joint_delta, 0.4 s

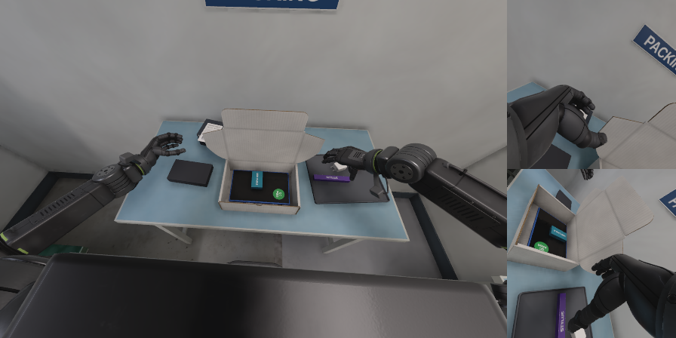R joints 14 70 -29 124 64 -46 -14, 445 -250 191, 21 -7 -98, 60 80 7, 81, tips 13 -11 103, 18 89 104, 4 89 106, -11 90 102, -23 85 87. L joints -18 64 -8 115 165 -1 -28, 479 264 237, 41 -88 -25, -91 -42 0, 44, tips 12 -12 105, 18 -68 105, 3 -68 105, -10 -69 102, -24 -70 92. Torso joints 825. Base. Head 4 58. Camera 121 4 681, 53 3 -85, 6 -100 0

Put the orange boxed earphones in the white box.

R491524524328597565442500t500500501i500500500m500499500r500500500l499501499 L501500499500500501500500t500500500i500500500m500500500r500500500 B500500500
